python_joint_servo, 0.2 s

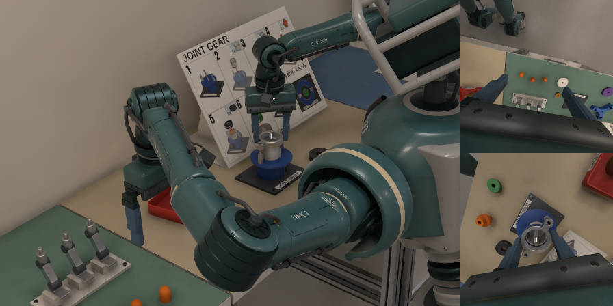R joints 106 32 -106 93 -77 82 -78, 486 -136 109, 0 0 -100, 70 72 0, 57. L joints 23 110 1 120 119 -102 29, 291 395 251, 0 0 -100, 0 100 0, 110. Torso joints 361. Base. Camera -476 1090 964, 58 -65 -50, -76 -65 -4
right.servo_j([1.851, 0.566, -1.857, 1.632, -1.337, 1.429, -1.353])
right.gripper.move(0.057)
left.servo_j([0.408, 1.912, 0.014, 2.092, 2.071, -1.773, 0.505])
left.gripper.move(0.110)
torso.move(0.361)
base.move(0.000, 0.000, 0.000)

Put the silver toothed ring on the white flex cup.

right.servo_j([1.835, 0.566, -1.863, 1.634, -1.352, 1.414, -1.350])
right.gripper.move(0.047)
